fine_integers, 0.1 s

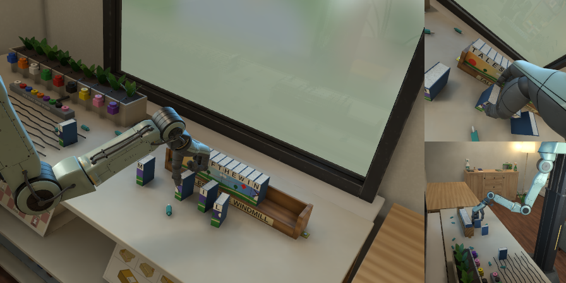R 600 -164 841, 0 0 -100, 100 -7 0, 35, tips 20 20 149, 20 94 150, 8 53 89, -13 48 79. Base. Camera -246 -746 1591, 73 44 -52, 57 -81 12
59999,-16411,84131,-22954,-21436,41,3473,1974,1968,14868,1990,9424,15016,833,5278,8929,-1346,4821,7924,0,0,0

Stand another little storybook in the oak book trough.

60005,-16417,85020,-22963,-21438,34,1646,2174,5568,13968,2390,5924,14116,832,5174,8561,-1346,4819,7556,3,0,1
